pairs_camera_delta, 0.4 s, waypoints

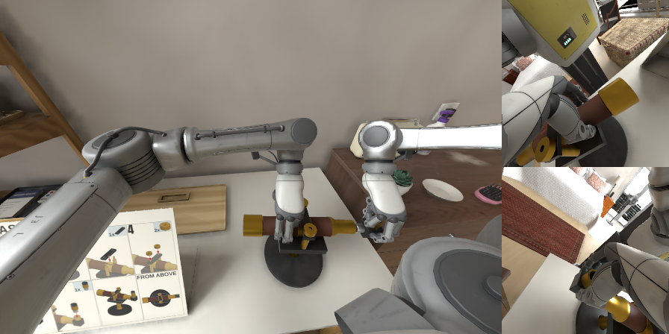R 323 157 447, 0 77 63, -2 63 -77, 31, tips 15 28 134, 26 75 135, 9 76 135, -11 46 60. L 79 157 456, 0 78 63, 1 -63 78, 43, tips 14 -23 134, 26 -81 135, 7 -81 135, -11 -47 60. Base. Head -21 39. Camera 586, 0 -78 -63

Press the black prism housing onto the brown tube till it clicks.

R: position x=-17 y=-1 z=+2 rotation rx=+0.4 ry=+0.7 rz=+0.6 grip=-15 thumb thumb_x=+4 thumb_y=+45 thumb_z=-22 index index_x=-3 index_y=-24 index_z=-8 middle middle_x=-2 middle_y=-23 middle_z=-10 ring ring_x=+0 ring_y=-1 ring_z=+0 | L: position x=+0 y=+0 z=+0 rotation rx=+0.0 ry=+0.1 rz=+0.1 grip=-15 thumb thumb_x=+5 thumb_y=-48 thumb_z=-21 index index_x=-3 index_y=+27 index_z=-7 middle middle_x=-1 middle_y=+27 middle_z=-10 ring ring_x=+0 ring_y=+0 ring_z=+0 | base forward=+0 left=+0 turn_left=+0.0 | head pan=+0.1 tilt=+0.0
